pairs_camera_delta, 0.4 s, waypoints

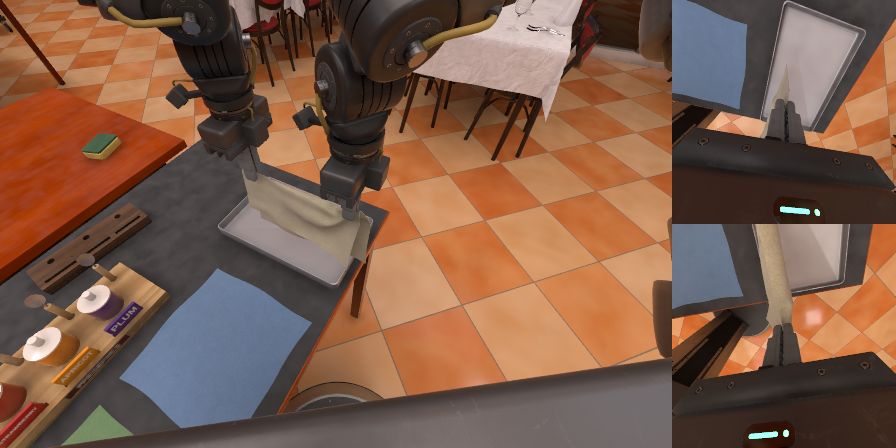R 23 -22 449, 0 60 80, 42 -72 55, 2. L -151 -95 506, 0 61 79, 43 -72 55, 2. Base. Head -7 53. Camera 585, 0 -61 -79

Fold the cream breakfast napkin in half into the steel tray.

R: position x=-1 y=-27 z=+35 rotation rx=+3.1 ry=+1.4 rz=-1.1 grip=+1 | L: position x=-1 y=-27 z=+35 rotation rx=+3.1 ry=+1.1 rz=-0.9 grip=+1 | base forward=+0 left=+0 turn_left=+0.0
